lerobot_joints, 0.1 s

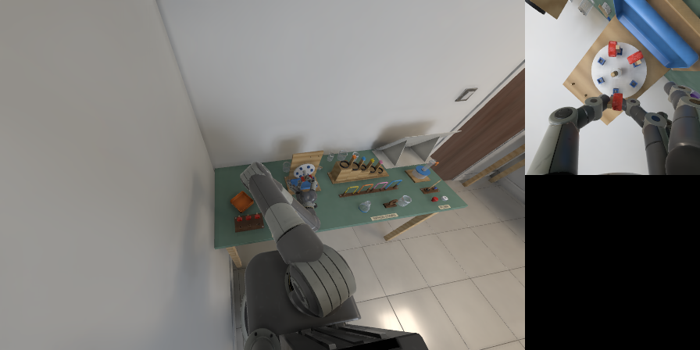R joints -20 95 -33 118 72 -125 -41, 600 -195 155, 98 -20 -3, 14 76 -64, 3, tips 0 -16 174, 30 94 176, 0 10 176, -30 95 176. Torso joints 915. Base. Camera 14 146 998, 61 -9 -79, -14 -99 0
{"j1.pos": -19.8, "j2.pos": 94.9, "j3.pos": -33.3, "j4.pos": 118.2, "j5.pos": 71.6, "j6.pos": -124.8, "j7.pos": -41.1, "grip.pos": 2, "thumb_x.pos": 0.0, "thumb_y.pos": -15.5, "thumb_z.pos": 174.0, "index_x.pos": 30.3, "index_y.pos": 94.5, "index_z.pos": 175.8, "middle_x.pos": 0.0, "middle_y.pos": 10.3, "middle_z.pos": 175.5, "ring_x.pos": -30.3, "ring_y.pos": 94.7, "ring_z.pos": 176.1, "t1.pos": 915.3, "forward.pos": 0.0, "left.pos": 0.0, "turn_left.pos": 0.0}

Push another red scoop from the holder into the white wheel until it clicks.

{"j1.pos": -20.0, "j2.pos": 93.5, "j3.pos": -34.9, "j4.pos": 116.8, "j5.pos": 65.5, "j6.pos": -119.7, "j7.pos": -44.2, "grip.pos": 0, "thumb_x.pos": 0.0, "thumb_y.pos": 8.4, "thumb_z.pos": 162.0, "index_x.pos": 30.3, "index_y.pos": 95.3, "index_z.pos": 175.7, "middle_x.pos": 0.0, "middle_y.pos": -18.7, "middle_z.pos": 160.5, "ring_x.pos": -30.3, "ring_y.pos": 94.7, "ring_z.pos": 176.1, "t1.pos": 915.3, "forward.pos": 0.2, "left.pos": 0.0, "turn_left.pos": 0.0}
